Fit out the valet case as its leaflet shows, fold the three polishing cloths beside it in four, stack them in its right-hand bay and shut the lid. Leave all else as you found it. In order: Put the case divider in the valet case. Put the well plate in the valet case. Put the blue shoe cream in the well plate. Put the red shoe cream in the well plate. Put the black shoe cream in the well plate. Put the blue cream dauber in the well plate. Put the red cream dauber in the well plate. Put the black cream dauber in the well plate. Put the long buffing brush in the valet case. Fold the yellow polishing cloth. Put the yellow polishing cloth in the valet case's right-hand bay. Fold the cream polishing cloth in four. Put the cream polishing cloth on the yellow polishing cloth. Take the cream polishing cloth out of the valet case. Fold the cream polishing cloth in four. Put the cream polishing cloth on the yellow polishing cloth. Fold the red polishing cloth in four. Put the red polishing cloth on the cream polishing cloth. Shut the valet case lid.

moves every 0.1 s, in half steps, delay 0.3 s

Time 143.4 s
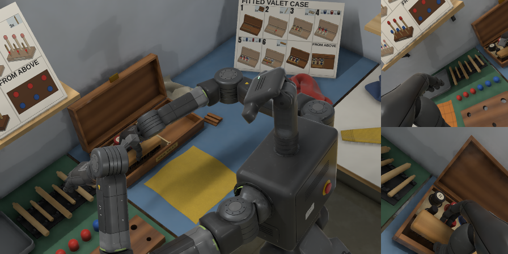C544 R429855586500600500428500569038t515520624i524573626m506574625r490543556l478542551e514806614 L419788488500600500581500442096t515512623i521394624m504394625r487393622l472396602e444801427

hold
R504496501
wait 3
R502498501
R502502501498500499500
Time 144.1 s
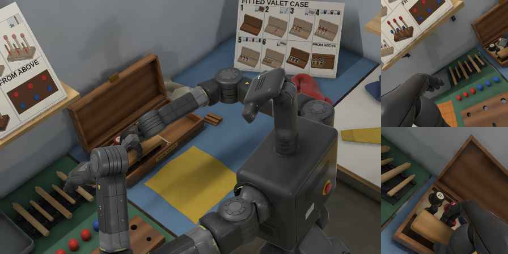C544 R429855586500600500428500569038t515520624i524573626m506574625r490543556l478542551e514806614 L419788488500600500581500442096t515512623i521394624m504394625r487393622l472396602e444801427

R502508501497498498500
R502510501498498496500
R500512503498498496500
R500514503495498496500
R503514502495498496500
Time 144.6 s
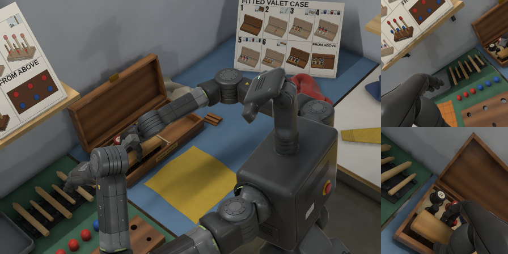C544 R429857586502600499427502569038t515520624i524573626m506574625r490543556l478542551e514807614 L419788488500600500581500442096t515512623i521394624m504394625r487393622l472396602e444801427

R503514502497500498500
R502514501497500498500e495502496
R502512501497500498500
R502506501
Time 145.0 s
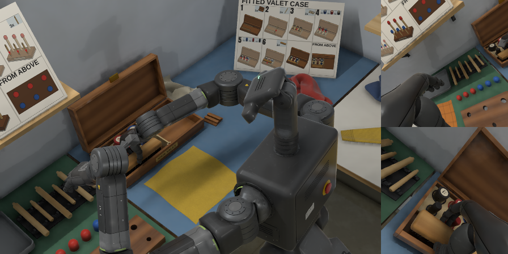C544 R429860587505600496427506568038t515520624i524573626m506574625r490543556l478542551e514808614 L419788488500600500581500442096t515512623i521394624m504394625r487393622l472396602e444801427

R502504501498500499500
hold
hold
hold
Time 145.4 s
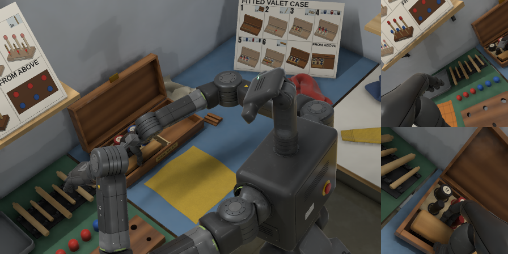C544 R429863587506600494427508568038t515520624i524573626m506574625r490543556l478542551e514809613 L419788488500600500581500442096t515512623i521394624m504394625r487393622l472396602e443801427

Rt501519496i499490498m500490497
Rt500507499i500497499m500497499
Rt500499500i500501500m500501500
Rt500499500i500501500m500501500
Rt500498500i500501500m500501500
Rt500497500i500502500m500502500
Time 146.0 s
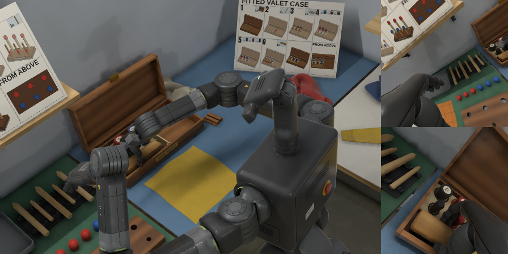C544 R429863587507600494427509568039t515520624i524573626m506574625r490543556l478542551e514809613 L419788488500600500581500442096t515512623i521394624m504394625r487393622l472396602e443801427

Rt500495500i500504500m500504500
Rt500495500i500504500
Rt500495500i500502500m500501500
Rt500496500m500499500
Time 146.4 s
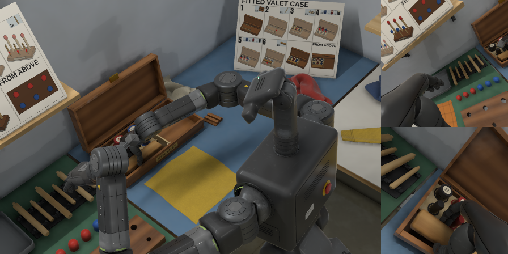C544 R429863587506600494427509568043t515518624i524576626m506576625r490543556l478542551e514809613 L419788488500600500581500442096t515512623i521394624m504394625r487393622l472396602e443801427

R503500500
Rt500497500
hold
Rt500498500
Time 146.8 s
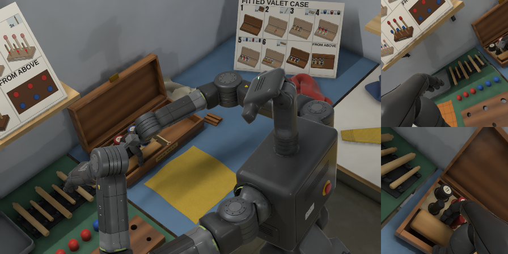C544 R429863587507600494427509568051t515513624i524579626m506578625r490543556l478542551e514809613 L419788488500600500581500442096t515512623i521394624m504394625r487393622l472396602e443801427

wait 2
R503490500t500499501
R504480498502500501500t500500501
R506466499503500502500t500501500r500499502l500499501
R507458501505500504500t500502500r500500504l501498505
R510452500503496505500t500502500r500499504l500499503
R515448497503490505500r501497504l501499505
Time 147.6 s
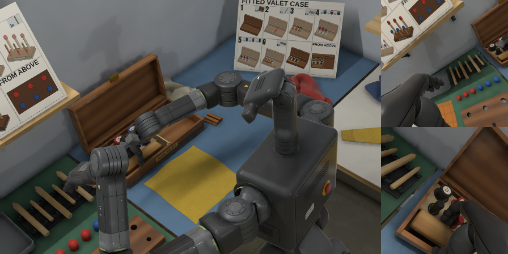C544 R429861586506600494427509568052t515512625i524579626m506578625r490543556l478542551e513809613 L419788488500600500581500442096t515512623i521394624m504394625r487393622l472396602e443801427

R524450496502484504500t500501500r500497504l500500503
R528454497502482504500r500499505l500500502e521474524
R527458498502482504500i500499500l500500502
R525462497503482502500
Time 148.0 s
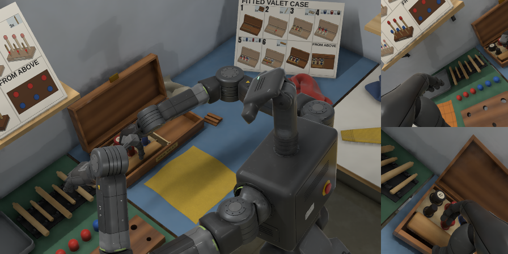C544 R431852586503600497424504565050t515514624i524579626m506578625r490541561l478540555e515804616 L419788488500600500581500442096t515512623i521394624m504394625r487393622l472396602e443801427

R520472498503486502500
R514478498502490501500l501499501
hold
R506494499
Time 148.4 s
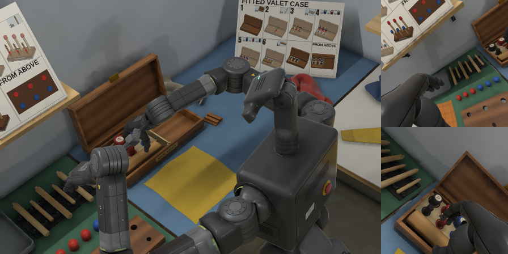C544 R436844586501600499417501555049t515514624i524579626m506578625r490540566l478540558e520800621 L419788488500600500581500442096t515512623i521394624m504394625r487393622l472396602e444801427

hold
hold
hold
B496500495
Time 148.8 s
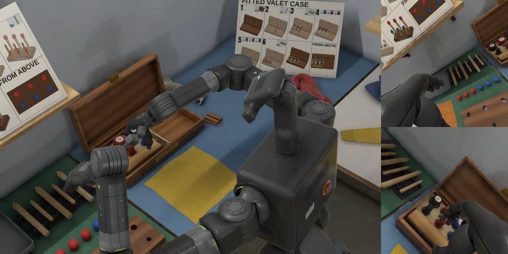C544 R437841585500600500414500551049t515514624i524579626m506578625r490540566l479539559e521799622 L419788488500600500581500442096t515512623i521394624m504394625r487393622l472396602e444801427

B484501481
B471503466
B466504459
B470503464
B482501479
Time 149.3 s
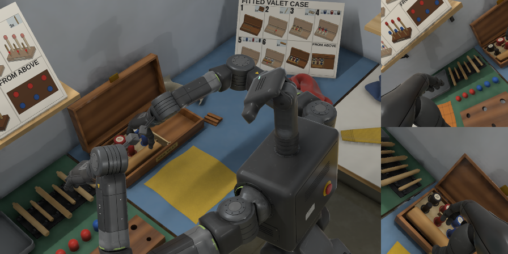C544 R440842587501600500415501553049t515514624i524579626m506578625r490540566l479539559e526799621 L419788491501600500580499440096t515512623i521394624m504394625r487393622l472396602e444801428

hold
hold
hold
hold
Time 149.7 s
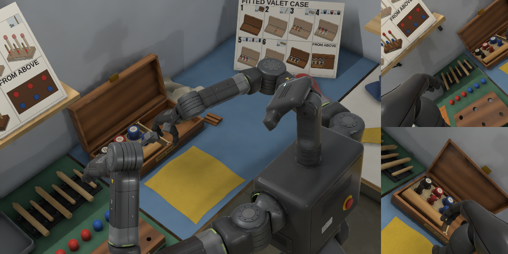C544 R460840588500600501421499562049t515514624i524579626m506578625r490540566l479539559e546799615 L430787493500600501573501432096t515512623i521394624m504394625r487393622l472396602e445801431

hold
hold
hold
hold
